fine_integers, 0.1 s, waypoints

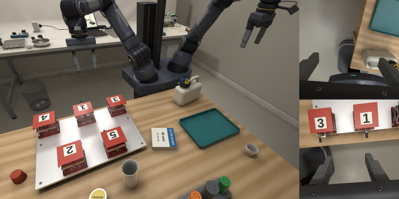R 150 -522 226, 27 -3 -96, -12 -99 0, 58. L 488 117 349, 0 0 -100, 0 -100 0, 110. Base. Camera 811 -661 556, -63 47 -62, 56 83 6
14985,-52248,22609,30895,-1928,4358,5835,48773,11666,34879,-31400,-6,22,11000,0,0,0

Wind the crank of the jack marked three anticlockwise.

17021,-48703,19365,30931,-1944,4310,2555,48835,11756,34847,-31413,-4,7,11000,75,-55,0
